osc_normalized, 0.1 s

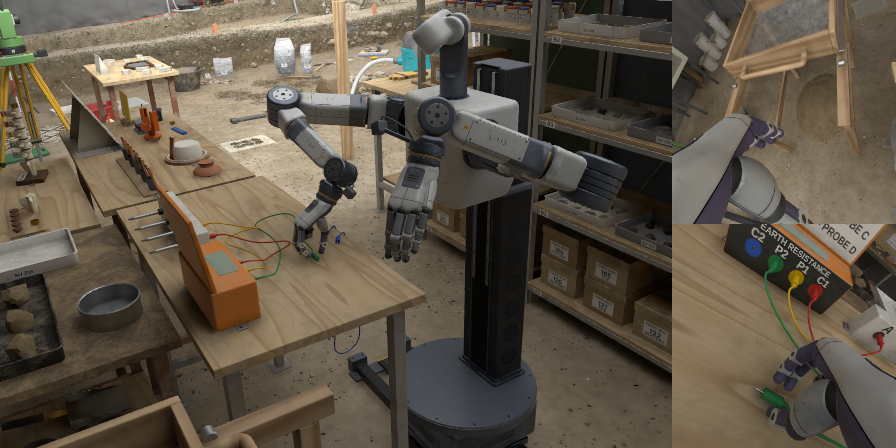R 449 -80 824, 0 7 -100, 99 -11 0, 25, tips 15 27 125, 24 67 125, 6 67 125, -10 40 66, -21 40 59. L 482 413 1073, -8 -14 -99, -83 -53 15, 96, tips 15 12 123, 21 -106 124, 4 -106 125, -13 -107 122, -28 -104 102. Base. Camera 1072 1315 1600, -41 -81 -42, -88 47 -7

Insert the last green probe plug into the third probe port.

[0.000, 0.002, -0.017, 0.000, 0.000, 0.000, 0.47, 0.000, 0.000, 0.000, 0.000, 0.000, 0.000, 0.000, 0.000, 0.000, 0.000, 0.000, 0.000, 0.000, 0.000, 0.000, 0.000, 0.000, 0.000, 0.000, 0.000, 0.000, -1.00, 0.000, 0.000, 0.000, 0.000, 0.000, 0.000, 0.000, 0.000, 0.000, 0.000, 0.000, 0.000, 0.000, 0.000, 0.000, 0.000, 0.000, 0.000]
